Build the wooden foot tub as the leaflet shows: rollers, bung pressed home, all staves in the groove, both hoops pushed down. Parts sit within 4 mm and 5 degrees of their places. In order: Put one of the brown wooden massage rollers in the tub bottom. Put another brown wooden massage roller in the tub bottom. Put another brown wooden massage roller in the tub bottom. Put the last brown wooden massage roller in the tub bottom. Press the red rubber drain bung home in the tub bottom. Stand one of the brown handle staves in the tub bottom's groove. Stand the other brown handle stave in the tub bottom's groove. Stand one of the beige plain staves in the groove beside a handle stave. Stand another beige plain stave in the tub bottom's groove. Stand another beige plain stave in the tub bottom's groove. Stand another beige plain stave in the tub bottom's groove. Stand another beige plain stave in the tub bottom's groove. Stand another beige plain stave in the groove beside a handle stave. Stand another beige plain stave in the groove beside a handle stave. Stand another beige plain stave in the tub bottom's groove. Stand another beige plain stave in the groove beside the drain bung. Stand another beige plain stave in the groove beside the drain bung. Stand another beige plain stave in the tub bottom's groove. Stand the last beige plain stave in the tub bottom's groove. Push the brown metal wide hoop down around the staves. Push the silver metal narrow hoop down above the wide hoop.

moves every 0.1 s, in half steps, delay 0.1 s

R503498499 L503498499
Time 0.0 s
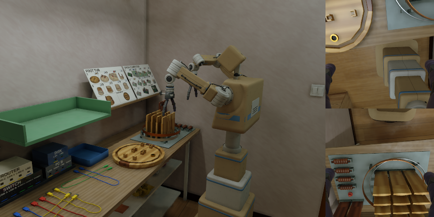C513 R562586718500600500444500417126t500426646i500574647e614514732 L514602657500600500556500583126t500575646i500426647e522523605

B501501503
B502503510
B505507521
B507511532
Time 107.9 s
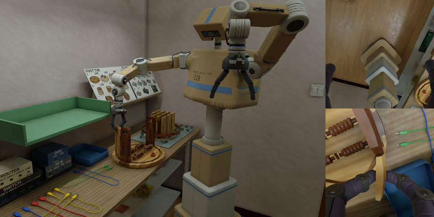C513 R433618609498600498421497439007t500489645i500513646e466523647 L565537468500600500401500512126t500575646i500426647e618465481

R503498502
R504504500500502500500
R506510502
R506512502
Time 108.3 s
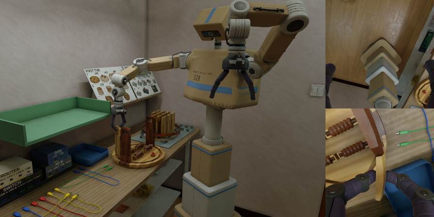C513 R433619609498600498420497440007t500489645i500513646e466524646 L565537468500600500401500512126t500575646i500426647e618465481

R504516500
R504520500
R504524500
R505520503499502502500
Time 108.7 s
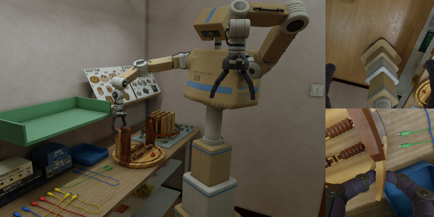C513 R433623609498600498420497440007t500489645i500513646e467526645 L565537468500600500401500512126t500575646i500426647e618465481

R503512502
hold
hold
hold
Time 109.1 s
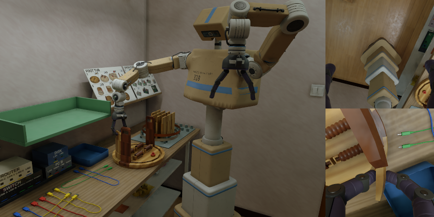C513 R433626609497600498420497441008t500489645i500513646e467528645 L565537468500600500401500512126t500575646i500426647e618465481

R503498502t500522488i500465478
Rt500508497i500486495
R503500502t500499500i500501500
Rt500497500i500503500
Rt500496500i500504500
Rt500492500i500506500
hold
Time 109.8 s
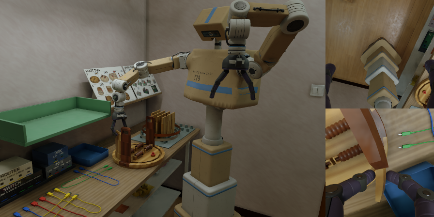C513 R433627609497600498420497441018t500483645i500518646e467528645 L565537468500600500401500512126t500575646i500426647e618465481

hold
R503496502
R503494502
R503488502t500499501
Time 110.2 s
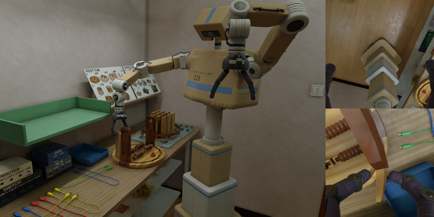C513 R433626609497600498420497441025t500479645i500521646e467528645 L565537468500600500401500512126t500575646i500426647e618465481

R503462502
R506438509501496498500
R516438527503488499500
R528454549506476499500
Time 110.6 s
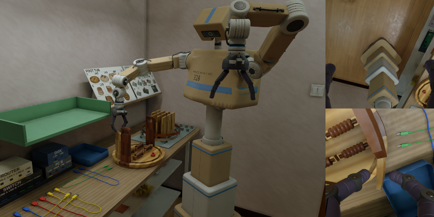C513 R434618610497600498421497439026t500478646i500521646e466524648 L565537467500600500401500512126t500575646i500426647e618465481

R542468579508460498500
R555470604511448498500e503466588
R561474615513442499500
R564478619513438499500
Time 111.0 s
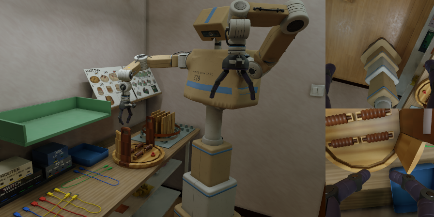C513 R443611627497600504443501418026t500478646i500521646e466517664 L565537468500600500401500512126t500575646i500426647e618465481

R564482619512438500500
R564486619512436503500
R566490623510434506500
R564492622507436507500
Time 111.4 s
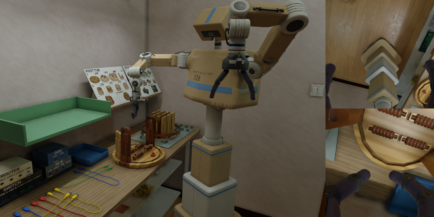C513 R457608655490599509491508401026t500478646i500521646e477514694 L565537468500600500401500512126t500575646i500426647e618465481

R564496619506438506500
R564498622505434508500
R563502621503434509500e678524612
R564504622501434510500
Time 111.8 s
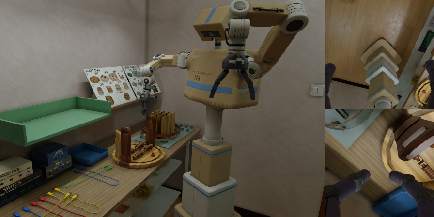C513 R470608680480598505536512407026t500478646i500521646e507518719 L565537468500600500401500512126t500575646i500426647e618465481

R564508619497434508500
R560510622497434508500
R556514617496436507500e642500501
R551518609493440507500
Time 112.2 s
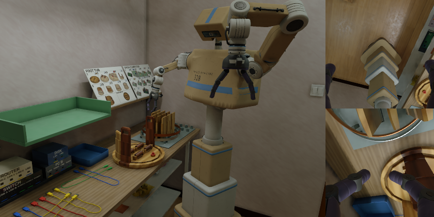C513 R482611705476597492573512433026t500478646i500521646e545520726 L565536468500600500401500512126t500575646i500426647e617465481

R536530580495454504500
R521542552498472503500
R508532524501486503500
hold
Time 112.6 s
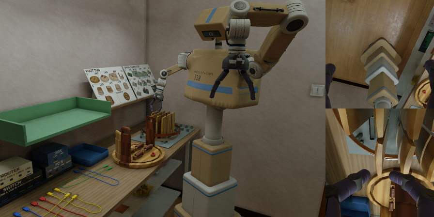C513 R487618717477596483586512451026t500478646i500521646e549521725 L565537468500600500401500512126t500575646i500426647e617465481

hold
hold
hold
hold
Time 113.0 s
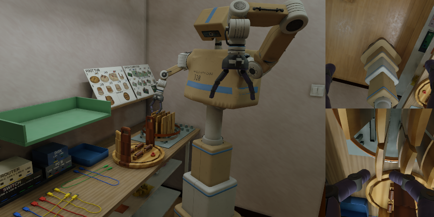C513 R487618717477596484586513451026t500478646i500521646e549521725 L565537468500600500401500512126t500575646i500426647e617465481

R501498498
R500498496
hold
hold
hold
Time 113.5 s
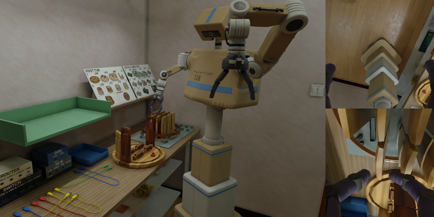C513 R487618716477596484586513451026t500478646i500521646e549521725 L565537468500600500401500512126t500575646i500426647e617465481

R499504502
R495512504
R495526504
R496534502
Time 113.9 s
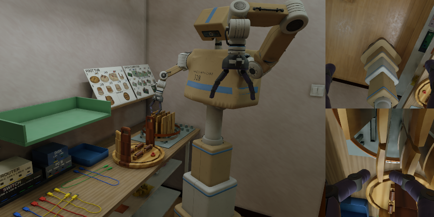C513 R486620717477596483586513451026t500478646i500521646e548522726 L565537468500600500401500512126t500575646i500426647e617465481

R499532502
R501522503
R502512501
R503502499500500500500
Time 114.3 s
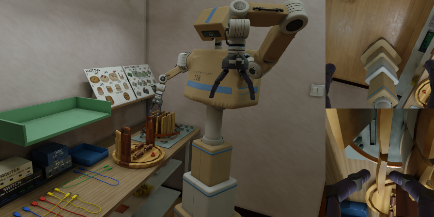C513 R485627717477596483586512451026t500478646i500521646e545526725 L565537468500600500401500512126t500575646i500426647e617465481

hold
hold
Rt500506500i500495500
hold
Rt500506500
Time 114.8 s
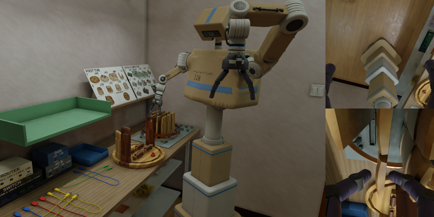C513 R485627717477596483587512451019t500483646i500518646e545526725 L565537468500600500401500512126t500575646i500426647e617465481

Rt500506500i500495500
Rt500506500
Rt500506500i500495500
Rt500506497i500491496
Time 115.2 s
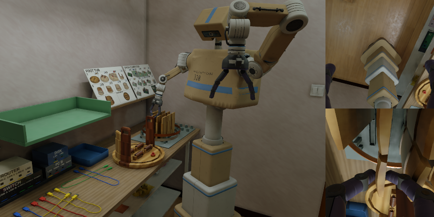C513 R485627717477596483587512451011t500488647i500515647e545526725 L565537468500600500401500512126t500575646i500426647e617465481

Rt500518490i500472485
Rt500528482i500459472
Rt500531480i500457469
R503490499i500457469
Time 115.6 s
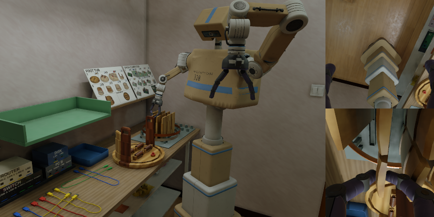C513 R485627717477596483587512451007t500490645i500513646e545526725 L565537468500600500401500512126t500575646i500426647e617465481

R506460494i500457470e516484501
R508428484e525468502
R506404461e525456502
R499396438
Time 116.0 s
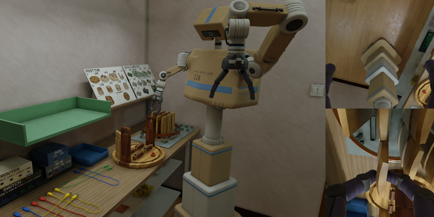C513 R486614713477596484586513451007t500490645i500514646e549520725 L565536468500600500401500512126t500575646i500426647e617465481

R490402423498496499500
R481416412498492499500
R462454404498484496500
R444490398498474496500e391510504
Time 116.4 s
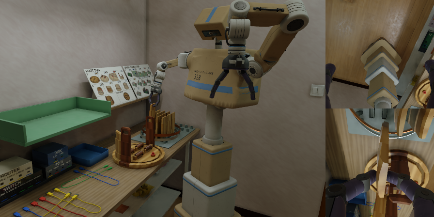C513 R483599698478596483588513455007t500490645i500514646e547513726 L565537468500600500401500512126t500575646i500426647e617465481

R431512389498468496500
R426520389498466496500
R426522389498464496500
R429520385498464496500
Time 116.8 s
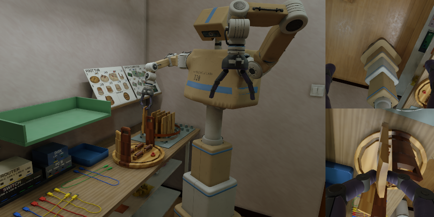C513 R466603673487596477597508479007t500490645i500514646e512515722 L565537468500600500401500512126t500575646i500426647e617465481

R430512386499464497500
R432508387499462497500
R429508385499462497500
R429508388499464497500e399500388
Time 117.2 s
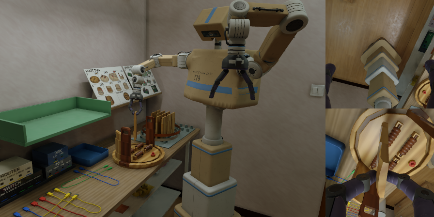C513 R453606652496597474600505503007t500490645i500514646e491516710 L565537468500600500401500512126t500575646i500426647e617465481

R431514404499474497500
R433522424500484500500
R440530442501492503500
R444532457
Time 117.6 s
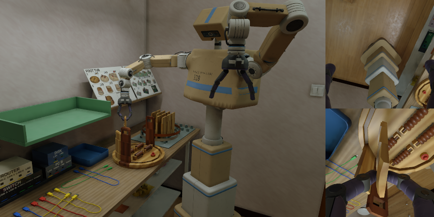C513 R436611632503597474598503520007t500490645i500514646e471518682 L565537468500600500401500512126t500575646i500426647e618465481

R447534464
R452532467
R471518482
R492504495
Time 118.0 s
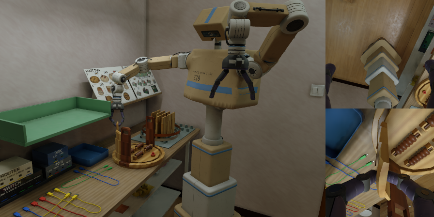C513 R426618625502597474598503521007t500490645i500514646e467523668 L565537468500600500401500512126t500575646i500426647e618465481

hold
hold
hold
hold
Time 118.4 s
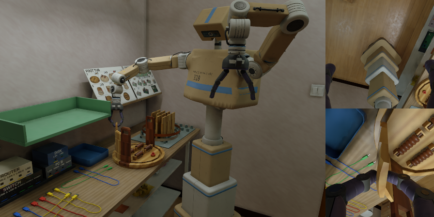C513 R426618625501597474598504520007t500490645i500514646e467523668 L565536468500600500401500512126t500575646i500426647e618465481

R502498501
R502498504
hold
hold
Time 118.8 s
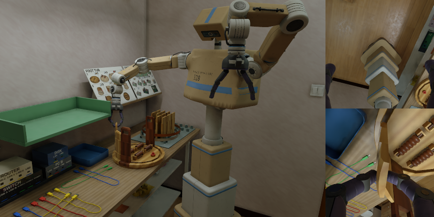C513 R426618625501597474598504520007t500490645i500514646e467523668 L565537468500600500401500512126t500575646i500426647e618465481

hold
hold
R502500494500498500500
R500506488502496501500t500529482i500456469
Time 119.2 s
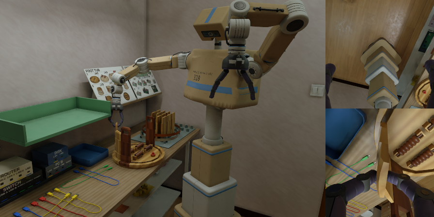C513 R426618625501597474598504520007t500490645i500514646e467523668 L565537468500600500401500512126t500575646i500426647e618465481

R501512491502496501500
R502516497
R504520500
R504524500
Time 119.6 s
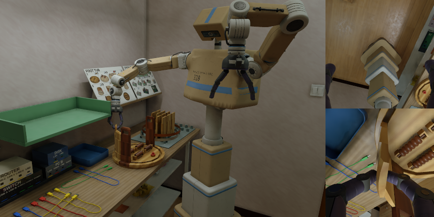C513 R426622623502597475597504522007t500490645i500514646e467525665 L565537468500600500401500512126t500575646i500426647e618465481

R504520500
R504512500
hold
hold
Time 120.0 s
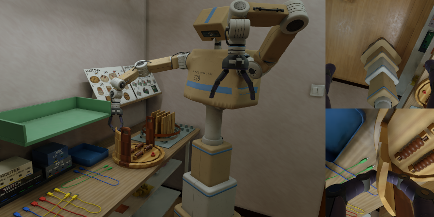C513 R426626623502597475597504522007t500490645i500514646e467528663 L565537468500600500401500512126t500575646i500426647e618465481

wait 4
R504496500
hold
hold
Rt500522488i500465479
Rt500508497i500487495
Rt500499500i500501500
R504490500t500497500i500503500
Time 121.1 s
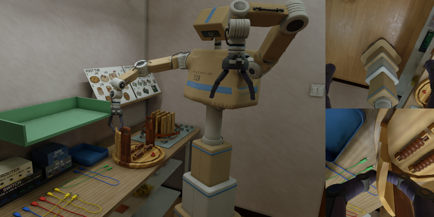C513 R426626623501597475597504522010t500489646i500515646e467528663 L565537468500600500401500512126t500575646i500426647e618465481

R504464500t500496500i500504500
R507442504500502500500t500491500i500506500
R517448514494516501500i500505500
R529472526489532502500i500502500
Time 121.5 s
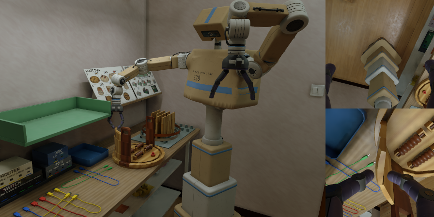C513 R426618623500597475598505521022t500482646i500520646e467524667 L565537468500600500401500512126t500575646i500426647e618465481

R542496541481550504500
R554510553476568508500
R562514559472578513500
R565512561473580516500
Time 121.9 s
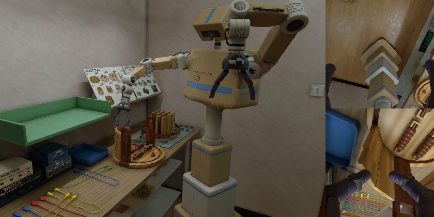C513 R437619634479591464595511472026t500479646i500521646e480524696 L565536468500600500401500512126t500575646i500426647e618465481

R575500572478576516500
R582486583484566514500
R585472593491550506500
R582460595497532501500
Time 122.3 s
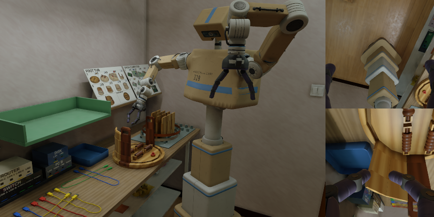C513 R452617650455584470571513431026t500479646i500521646e495518712 L565537468500600500401500512126t500575646i500426647e617465481

R577448595500514496500e590436556
R573442594504500491500e605426551
R568438591504490486500e608422536
R566438594508484484500e604418519
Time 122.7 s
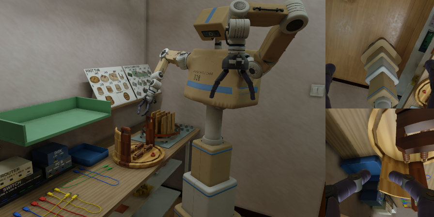C513 R467605670459587474568511428026t500479646i500521646e516503722 L565536468500600500401500512126t500575646i500426647e617465481

R563442598510482480500e590422503
R560446603511482479500e576426492
R556458612514482478500e555436485
R549476619517482478500
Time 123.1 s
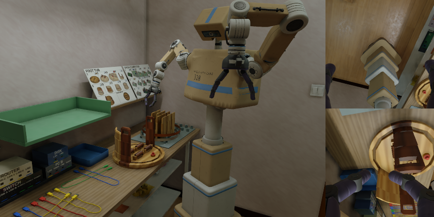C513 R478595688472593477576507436025t500479646i500521646e530491723 L565537468500600500401500512126t500575646i500426647e617465481

R537498624517484478500
R526520623517486480500
R513542617518488483500
R504556612518490483500
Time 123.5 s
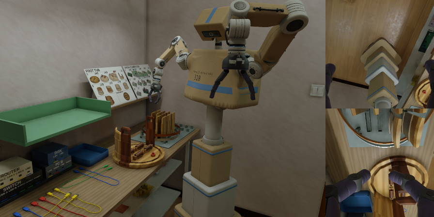C513 R485598716489599487584502446025t500479646i500521646e529485720 L565537468500600500401500512126t500575646i500426647e617465481

R499564609520492484500
R498566599519494489500
R499568575515494491500
R501562546510496495500
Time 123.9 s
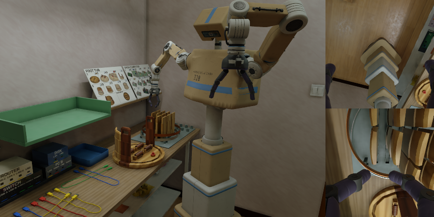C513 R485612737499600497587499450025t500479646i500521646e515496721 L565537468500600500401500512126t500575646i500426647e617465481

R501540520
hold
hold
hold
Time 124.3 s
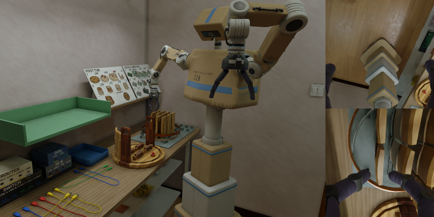C513 R484618739500600500587500451025t500479646i500521646e512501721 L565537468500600500401500512126t500575646i500426647e617465481

hold
hold
hold
R501500498
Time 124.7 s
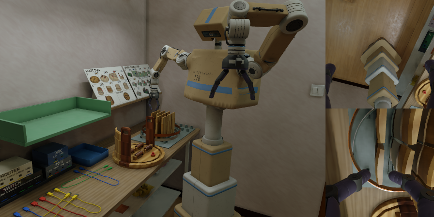C513 R484618739500600500587500451025t500479646i500521646e512501721 L565537468500600500401500512126t500575646i500426647e617465481

hold
hold
hold
R502504501
R501512503
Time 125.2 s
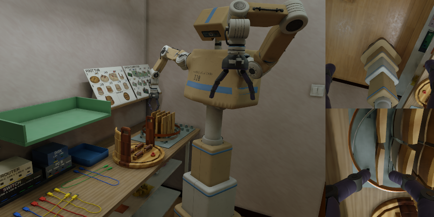C513 R484619739500600500587500451025t500479646i500521646e512501721 L565537468500600500401500512126t500575646i500426647e617465481

R500524500
R503532499
R503532499
R503524499
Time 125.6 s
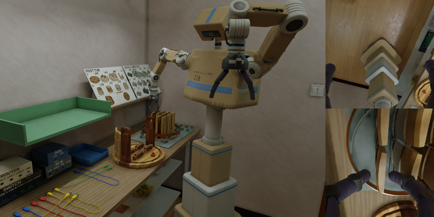C513 R484625739500600500587500451025t500479646i500521646e508506720 L565537468500600500401500512126t500575646i500426647e617465481

R503510499
R503500499
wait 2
Rt500504500i500496500
hold
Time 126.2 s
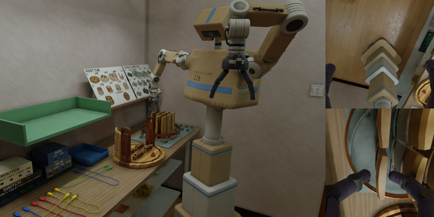C513 R484627739500600500587500451025t500479646i500521646e507508720 L565537468500600500401500512126t500575646i500426647e617465481

Rt500504500i500496500
Rt500504500i500496500
Rt500504500i500496500
Rt500504500i500496500
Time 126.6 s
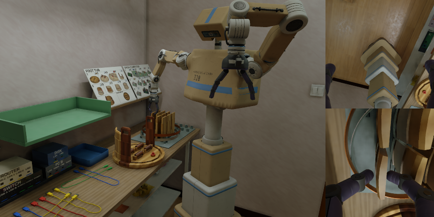C513 R484627739500600500587500451016t500484646i500516646e507508720 L565537468500600500401500512126t500575646i500426647e617465481

Rt500504500i500496500
Rt500505498i500492497
Rt500517491i500474486
Rt500527483i500460473
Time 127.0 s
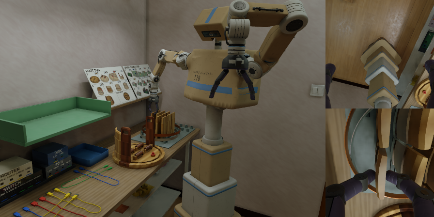C513 R484627739500600500587500451010t500487646i500514647e507508720 L565537468500600500401500512126t500575646i500426647e617465481

R503492499t500529481i500458469
R502466497t500529482i500458470
R498438489
R488426464e533454507
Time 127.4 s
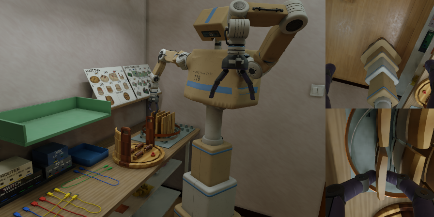C513 R484623739500600500587500451007t500489644i500513645e510503720 L565537468500600500401500512126t500575646i500426647e617465481

R476430434t500528483
R468436406
R464444389499500497500
R462460378
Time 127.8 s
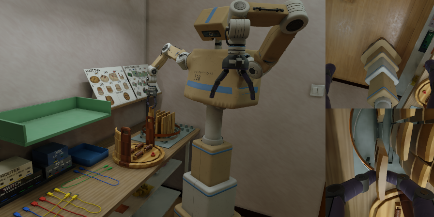C513 R478609724499600501587501451007t500489644i500513645e514496720 L565537468500600500401500512126t500575646i500426647e617465481

R461476373498496499500
R455494374498494499500
R447504376498492499500
R437512379498490499500
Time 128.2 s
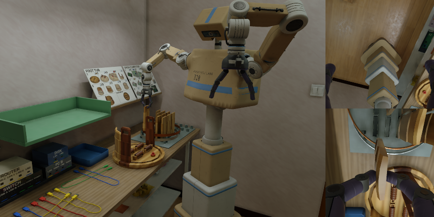C513 R470605702500600500588500453007t500489644i500513645e508500719 L565537468500600500401500512126t500575646i500426647e617465481

R434516384498488499500
R432520387498486499500
R431520389500486500500
R426522389501486498500e418566402
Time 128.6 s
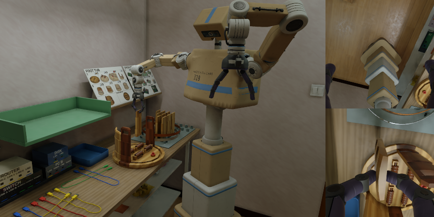C513 R454610675502600499592498462007t500489644i500513645e487522705 L565537468500600500401500512126t500575646i500426647e617465481

R424522389501484498500e417538385
R421520397500484500500e426514379
R426520405500486500500e436502371
R430518417501490503500e449502372
